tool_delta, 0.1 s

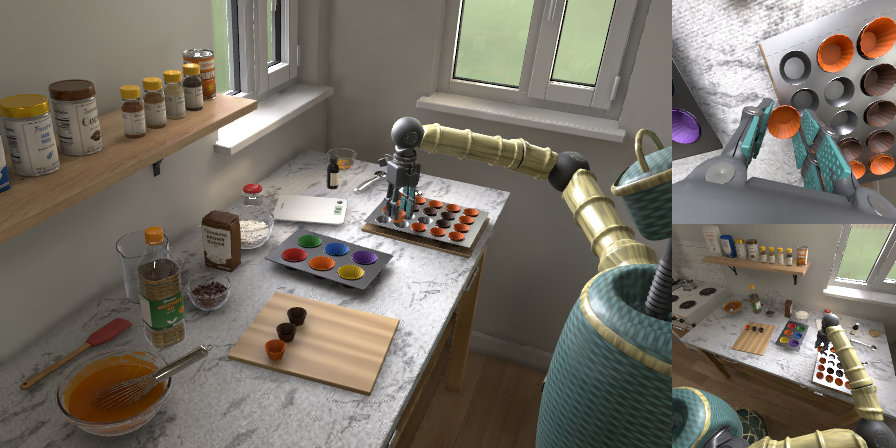R 212 815 1590, -1 100 0, 86 1 51, 38. Base. Camera 913, 2 48 88, 100 -4 0

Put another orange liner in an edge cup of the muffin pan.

R520526511499501501499 B500500500
